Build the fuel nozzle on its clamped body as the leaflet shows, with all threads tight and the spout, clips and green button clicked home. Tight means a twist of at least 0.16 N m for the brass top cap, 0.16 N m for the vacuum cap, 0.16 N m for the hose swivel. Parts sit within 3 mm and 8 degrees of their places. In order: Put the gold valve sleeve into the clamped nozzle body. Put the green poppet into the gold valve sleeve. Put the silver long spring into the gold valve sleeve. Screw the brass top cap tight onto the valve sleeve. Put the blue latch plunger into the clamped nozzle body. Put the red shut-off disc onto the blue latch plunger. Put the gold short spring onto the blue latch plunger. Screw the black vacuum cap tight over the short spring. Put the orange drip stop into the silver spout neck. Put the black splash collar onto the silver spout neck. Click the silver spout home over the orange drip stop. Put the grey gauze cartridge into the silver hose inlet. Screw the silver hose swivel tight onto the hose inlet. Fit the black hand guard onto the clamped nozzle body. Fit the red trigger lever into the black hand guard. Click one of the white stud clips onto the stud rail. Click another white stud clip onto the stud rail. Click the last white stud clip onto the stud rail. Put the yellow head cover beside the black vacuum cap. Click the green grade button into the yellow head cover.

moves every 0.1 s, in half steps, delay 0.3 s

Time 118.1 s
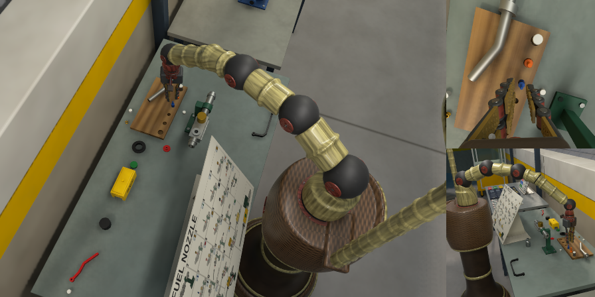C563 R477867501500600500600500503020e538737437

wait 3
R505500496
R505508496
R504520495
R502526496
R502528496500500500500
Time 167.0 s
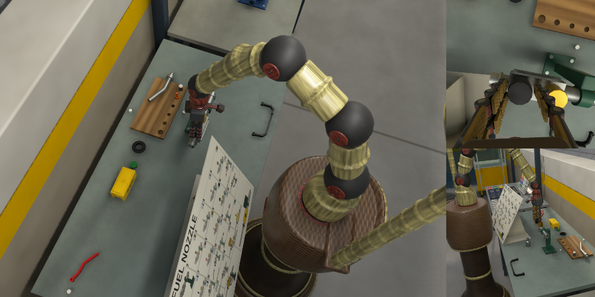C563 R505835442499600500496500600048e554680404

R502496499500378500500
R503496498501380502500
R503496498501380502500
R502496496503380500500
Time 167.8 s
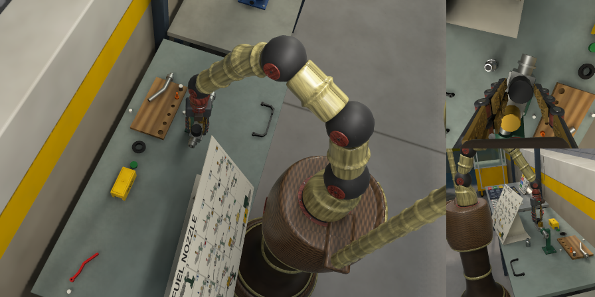C563 R505835442499600500403499475048e554680404

hold
hold
R502496496500500500500
hold
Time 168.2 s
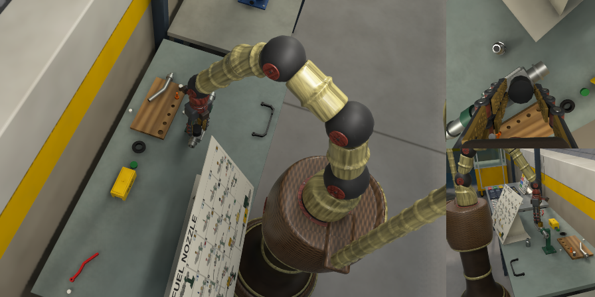C563 R504835442499600500423500436048e554680404

hold
hold
hold
hold
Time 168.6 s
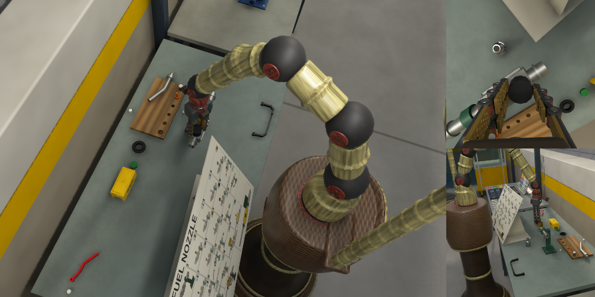C563 R504835442499600500423499436041e554680404

hold
hold
hold
hold
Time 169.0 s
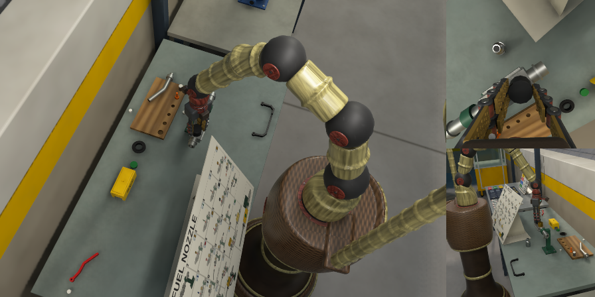C563 R504835442499600500423499436041e554680404

R503498498500546500500
R503498498500594500500
R503498498500620500500
R502498499498620501500
R502498499498620501500
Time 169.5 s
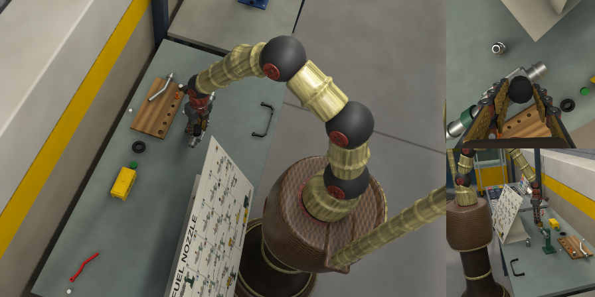C563 R504835442499600500412499453041e554680404

R500498497498620501500
R500498497498622501500
R500498497498622501500
R499498498498622501500
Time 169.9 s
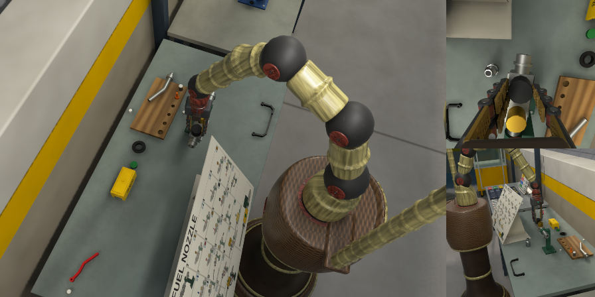C563 R505835442499600500406499534041e554680404

R499498498498620501500
R499498498498620501500
R499498498498622501500
R499498498498622501500
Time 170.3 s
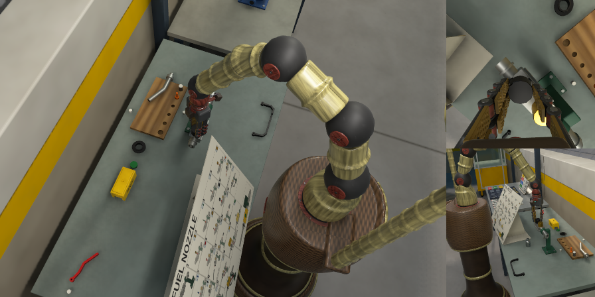C563 R505835442500600501463499593041e553680404

R498498501498622504500
R498498501498620504500
R498498501498620504500
R498498501498622504500
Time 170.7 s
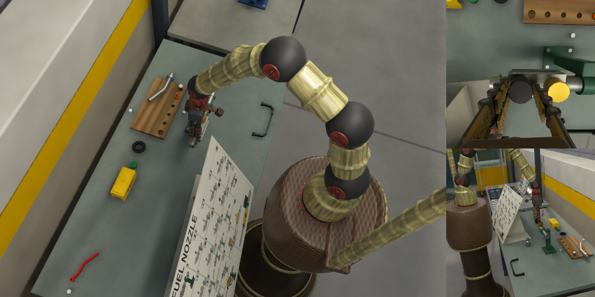C563 R505835442500600501545499590041e553680404

R498498501498622504500
R500498503500622503500
R500498503500620503500
R501498502500622503500
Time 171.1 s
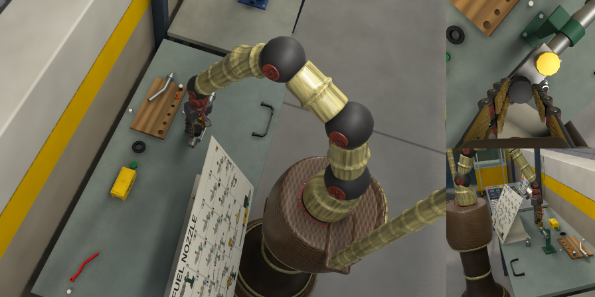C563 R505835441501600500597499526041e553680404

R501498502501622504500
R501498502501622504500
R501498502500620503500
R501498502500620503500
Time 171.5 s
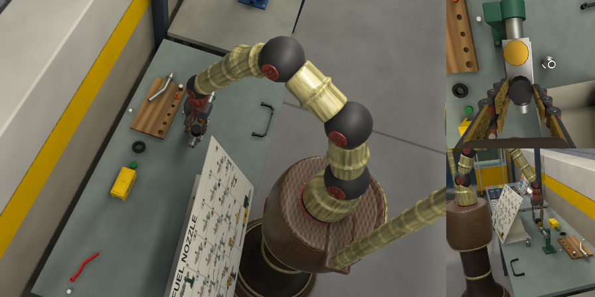C563 R504835441501600500584499445041e553680404

R503498500501622502500
R503498500501622502500
R503498500501614502500
R503498500501574502500
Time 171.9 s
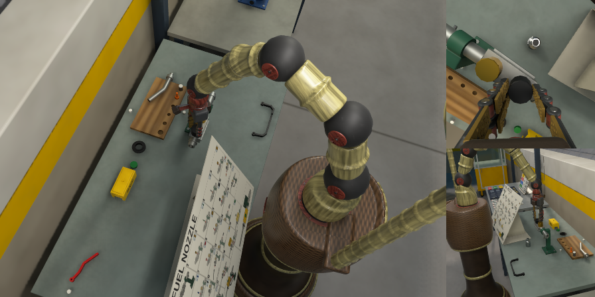C563 R504835442500600499515499401041e553680404

hold
hold
R503498500501500502500
hold
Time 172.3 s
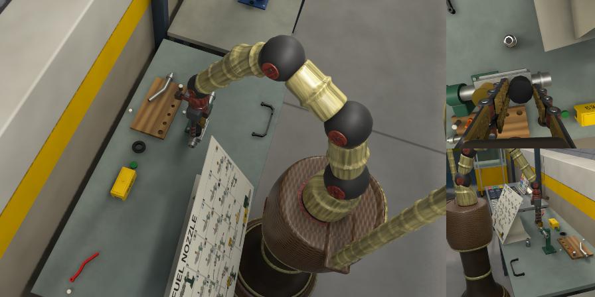C563 R504835442499600500453499412041e553680404

R503498500501500502510
R503498500501498502507
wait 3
R503496498
R502496496500478500500
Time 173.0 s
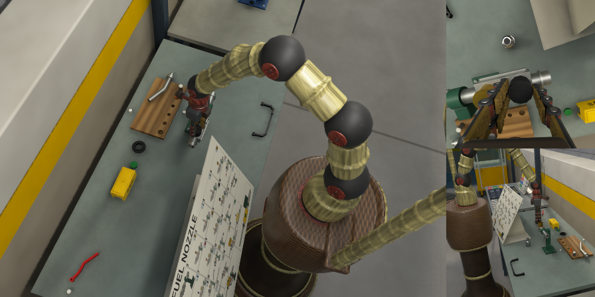C563 R504835442499600500452499412042e553680405

R502496496502440499500
R500496497502408499500
R500496497503396500500
R500496497501394502500
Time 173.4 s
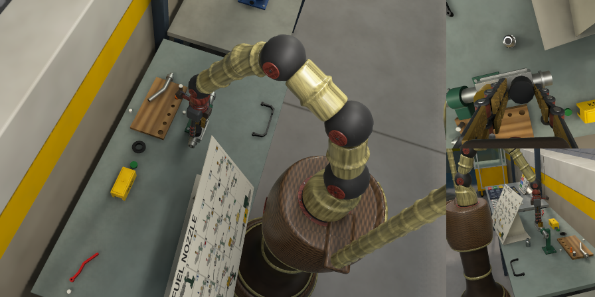C563 R505836442499600500461499408048e553680404

R503496498500396500500
R503496498500396500500
R502498499500394500500
R502498499500416500483
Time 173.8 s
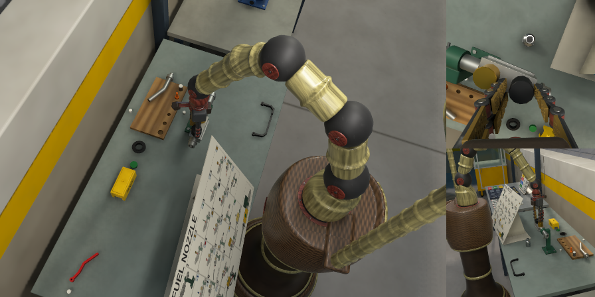C563 R504835442499600500532501405048e553680404

R502496499502456499500
hold
R502496496
hold
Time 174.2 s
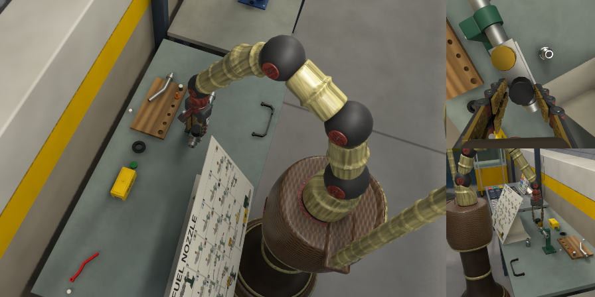C563 R505836442499600500582500442048e553680404

hold
R499496498500500503500
hold
hold
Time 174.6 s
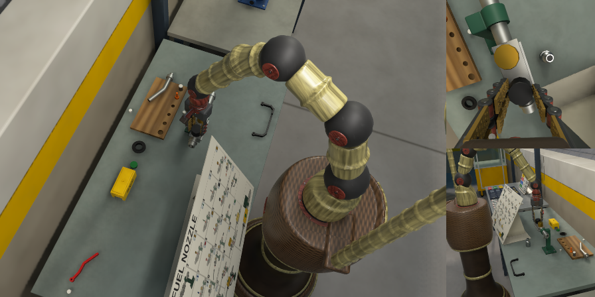C563 R505835442500600500583500444041e553680404

hold
hold
hold
R499496498501540502500
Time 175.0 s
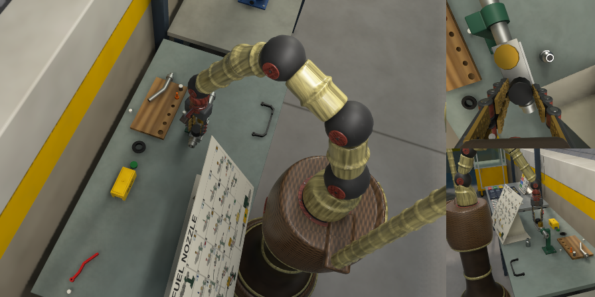C563 R505835442500600500583500444041e553680404

R499496498501582502500
R499496498501604502500
R499496498501606502500
R499496498501606502500
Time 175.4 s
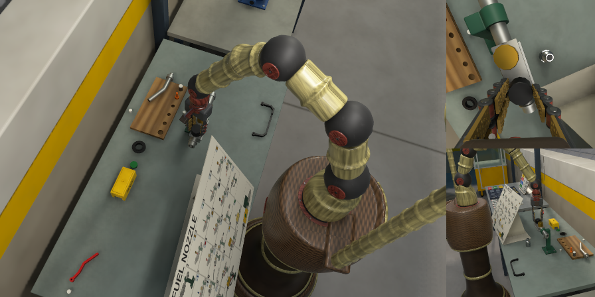C563 R505835442500600500572500431041e553680404

R497496500500608500500
R497496500498608501500
R498496501500602503500
R498496501501568502500
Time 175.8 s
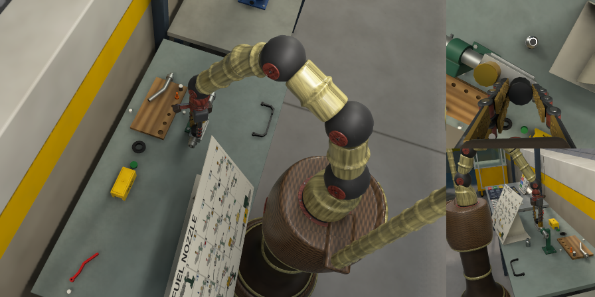C563 R505836442500600500508500400041e553680404

hold
R503498498500512500500
hold
hold
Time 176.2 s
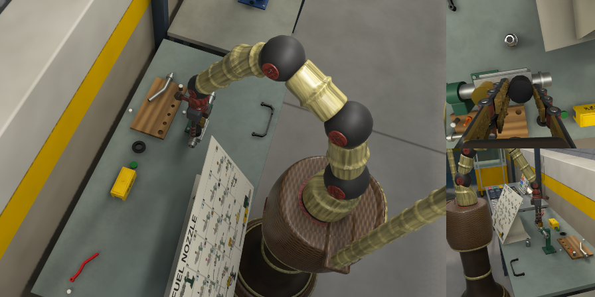C563 R504836442499600500457500410041e553680404

R503496498500510500510
hold
hold
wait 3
R502496499
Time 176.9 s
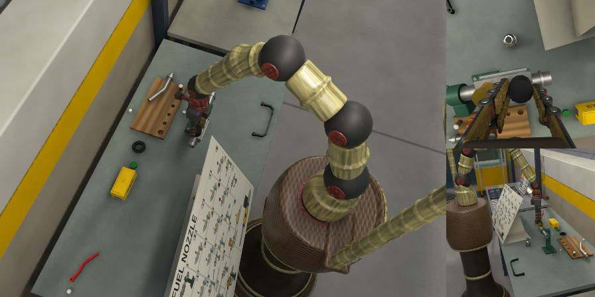C563 R504836442499600500456500410041e553680404

R502498499
R502494499500494500500
R502484496500480500500
R498468504500466500472
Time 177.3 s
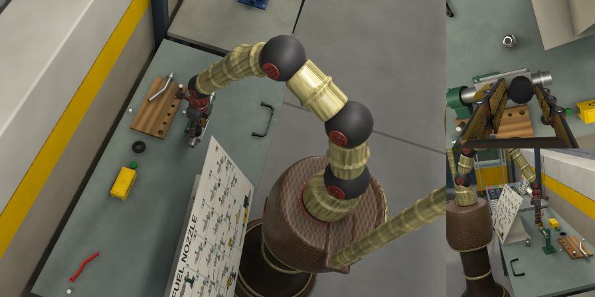C563 R505835442499600500453500412051e553680404

R492454516500454500500
R478450540500456500500
R466458567500468500500
R459482590500482500500
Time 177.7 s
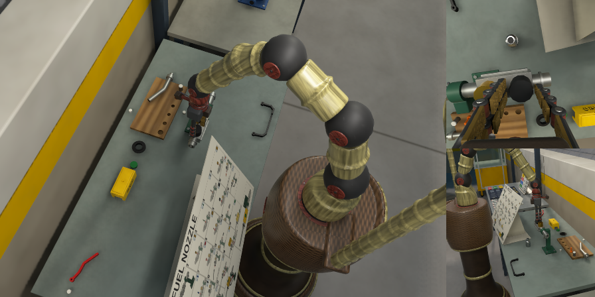C563 R504832443499600500468500405051e555678404

R460512605500488500500
R467540607500488500500
R471556609503488500500
R475564608503490500500
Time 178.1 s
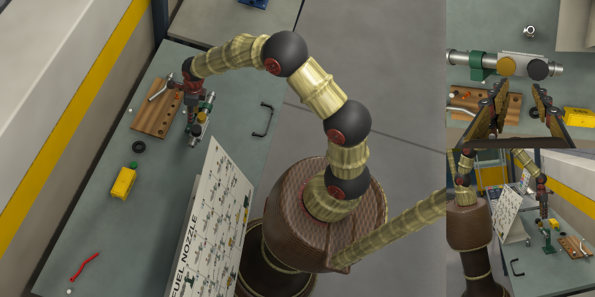C563 R498826454499600500487500401036e554680408

R478566606503490500500
R480570602502492503500
R480572602504494502500
R481574599504494502500
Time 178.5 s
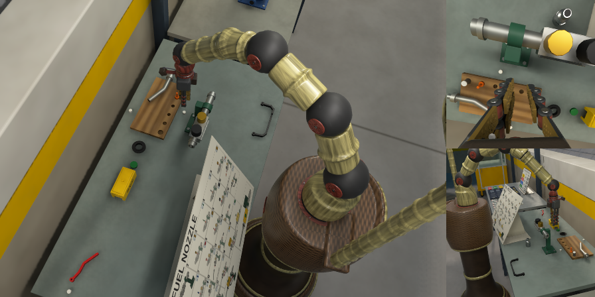C563 R490838479501600499496499400023e546702426

R481572596503494500500
R485568578501494502500
R491558553
R496542528
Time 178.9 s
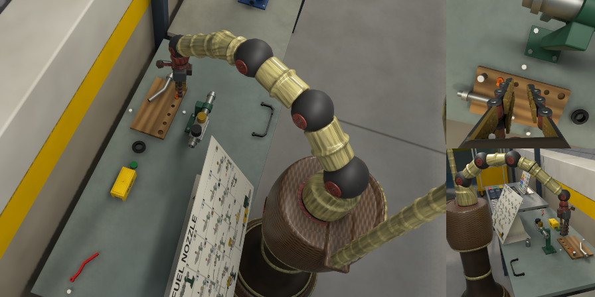C563 R485853500500600499501499400023e542726438

R499524508504500502500
R502510499
hold
hold
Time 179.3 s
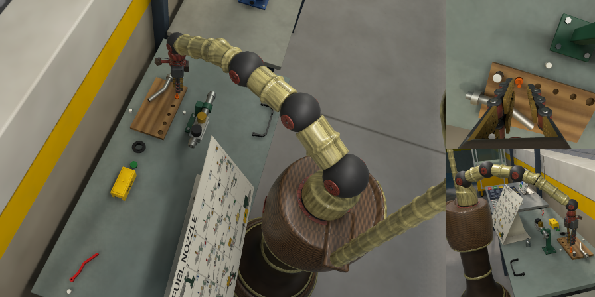C563 R483865511500600499503499400023e542742442

R500498497
hold
R502498496
R504500495
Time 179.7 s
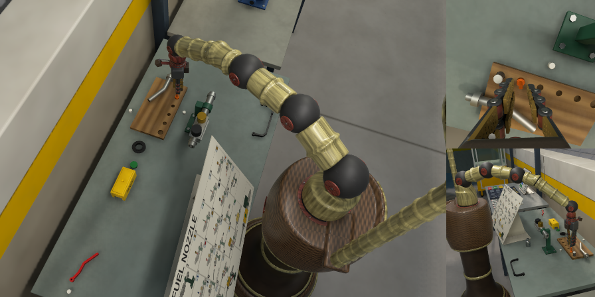C563 R483866511500600500503500400023e542742442

R505506496
R505516496
R503524498
R502526496501500502500
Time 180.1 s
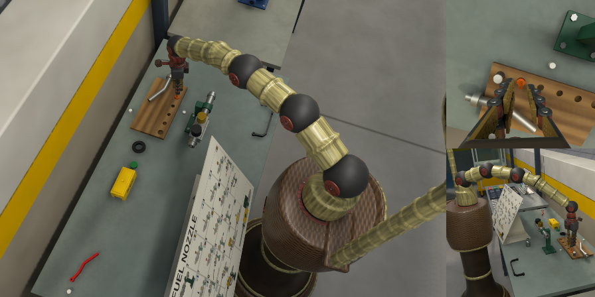C563 R483867511500600500503500400023e542743442

R502522496
R504514495
R503506498503502500477
hold
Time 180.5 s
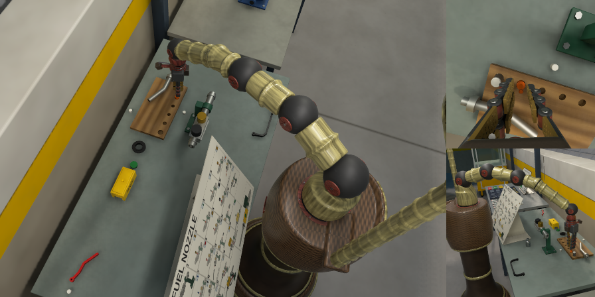C563 R483872511500600500503500400023e542747442

R502498496500500500500
hold
hold
hold
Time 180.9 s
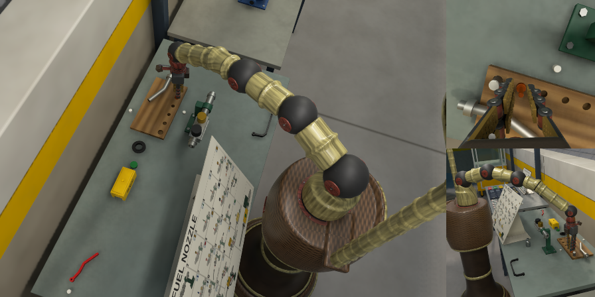C563 R483874511500600501502501400023e542748442

hold
hold
hold
hold
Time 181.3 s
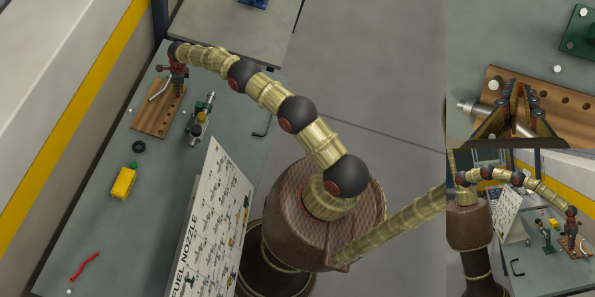C563 R483874511500600500503500400008e542749442

R503494498
R503486498
R502474496
R501454492502496499500
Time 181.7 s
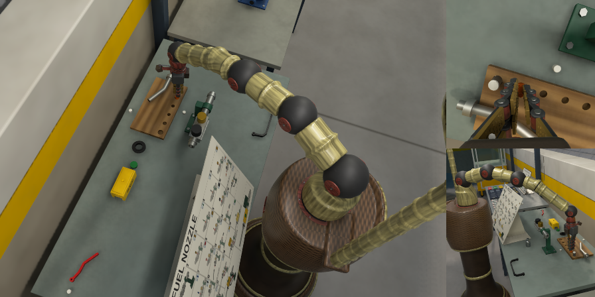C563 R483874511500600500503500400007e542749442

R499438483499488496500
R498430458499466488500
R496430432498444481500
R491430411496424472500
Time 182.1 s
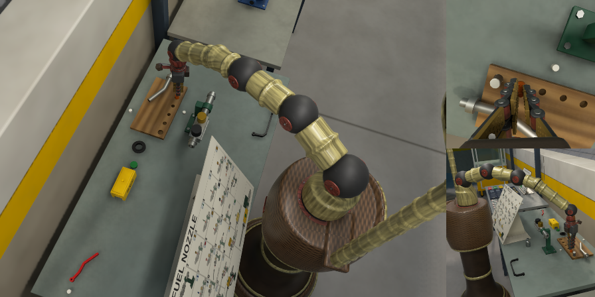C563 R483869510500600501505501400007e541741441

R490428396493414468500
R490432389490408465500
R489430392490406465500
R495430392486406463500
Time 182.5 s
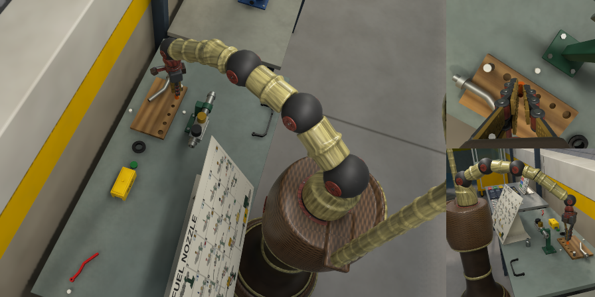C563 R482855497513599502544496410007e535727431

R503430396485408461500
R519428397482412458500
R535424399483416455500
R549422401482420451500
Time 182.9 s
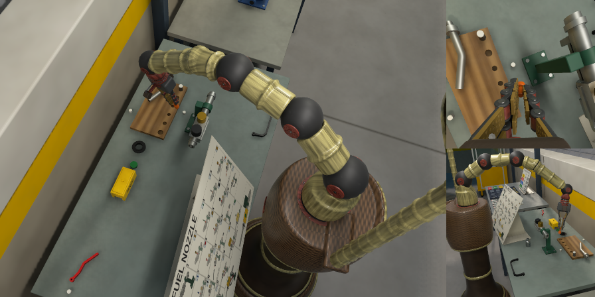C563 R480842475533594511586475455007e528714416

R556422403479424448500
R558424405478426446500
R557426407479426443500
R556428409480428442500
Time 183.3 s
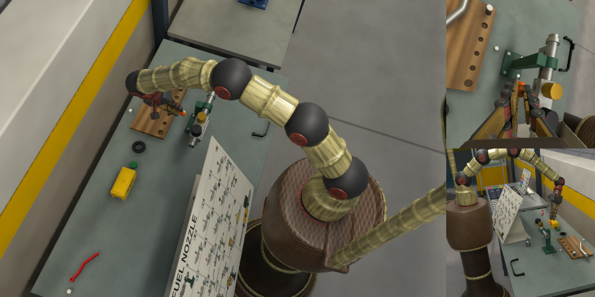C563 R488828456550583526584447511007e526700400

R552428411481430439500
R549436414479432438500
R543452418481436436500
R523492429484438434500
